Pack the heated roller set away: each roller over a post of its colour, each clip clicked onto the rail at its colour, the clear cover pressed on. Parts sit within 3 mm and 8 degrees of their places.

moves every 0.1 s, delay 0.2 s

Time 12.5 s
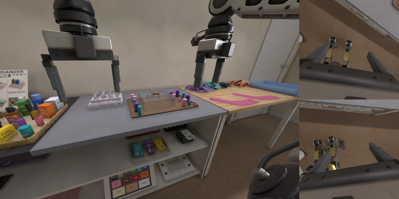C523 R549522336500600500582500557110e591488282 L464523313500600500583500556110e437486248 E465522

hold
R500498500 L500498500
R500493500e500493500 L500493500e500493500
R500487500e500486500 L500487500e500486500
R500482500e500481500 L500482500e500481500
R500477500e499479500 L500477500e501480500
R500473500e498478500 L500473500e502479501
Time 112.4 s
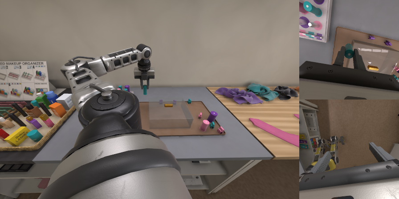C536 R587517150500600500531500405110e523483125 L491579391500599514600500500023e436536340 E571536

L447500509
L447500509
L447501508
L447501508e490504485
L447501508
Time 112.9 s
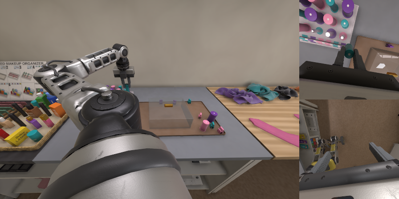C536 R587517150500600500531500405110e523483125 L464579395500599514600500500023e424536328 E571536

L449503507
L454503507
L465503506
L476503504
L487502501
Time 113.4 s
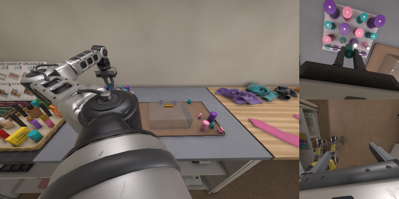C536 R587518150500600500531500405110e523483125 L435581400500599514600500500023e420538322 E571536

hold
hold
hold
L500508501
L500516501
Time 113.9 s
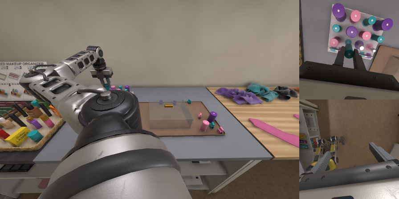C536 R587518150500600500531500405110e523483125 L430582401500599514600500500023e420538322 E571536

L500519500
L500520499
L501522500
L501524500
L500521500
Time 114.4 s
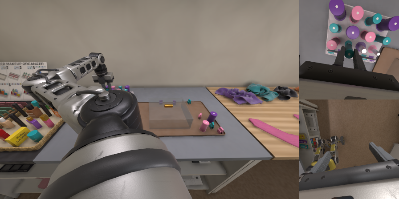C536 R587518150500600500531500405110e523483125 L430591401500599514600500500023e420541322 E571536

L500515500
L500508500
L500504500499500500510
L500502500499500500508
hold
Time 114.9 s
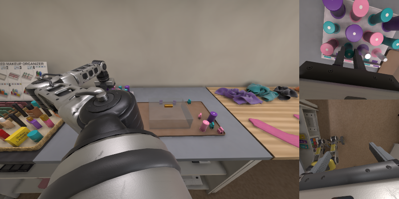C536 R587518150500600500531500405110e523483125 L430599401500599514600500500023e420544321 E571536

hold
hold
hold
L500488500
L503476499500500500521
L518473496
